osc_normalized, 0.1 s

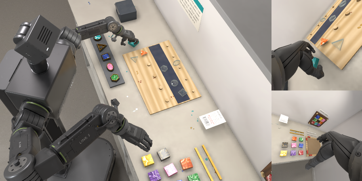R 473 -165 449, 0 0 -100, 100 0 0, 81, tips 13 -10 103, 18 89 104, 3 90 105, -11 90 102, -24 88 86. L 241 584 47, 2 -2 -100, -94 -34 -1, 31, tips 12 -10 91, 13 -69 92, 6 -37 63, -8 -34 55, -18 -33 50. Base. Camera 598 -602 1531, -14 51 -85, 97 24 -2

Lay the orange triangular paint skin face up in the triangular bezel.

[0.000, 0.000, 0.000, 0.000, 0.000, 0.000, -1.00, 0.000, 0.000, 0.000, 0.000, 0.000, 0.000, 0.000, 0.000, 0.000, 0.000, 0.000, 0.000, 0.000, 0.000, 0.000, 0.122, -0.019, -0.012, 0.006, 0.005, -0.033, 0.24, 0.000, 0.000, 0.000, 0.000, 0.000, 0.000, 0.000, 0.000, 0.000, 0.000, 0.000, 0.000, 0.000, 0.000, 0.000, 0.000, 0.000, 0.000]
